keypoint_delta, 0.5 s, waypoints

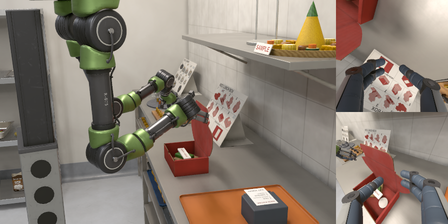R 117 440 1496, 51 45 73, 81 3 -58, 36, tips 0 -27 145, 12 26 147, -12 26 147. L 50 540 1887, 53 84 10, -60 29 74, 30, tips 0 24 145, 12 -23 147, -12 -23 146. Base. Camera 1571, -1 27 96, 100 3 0

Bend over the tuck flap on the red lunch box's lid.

R583509477408413537436401581t500500500i500500500m500500500 L500500500503499497497501504t500500500i500501499m500500500 B500500500
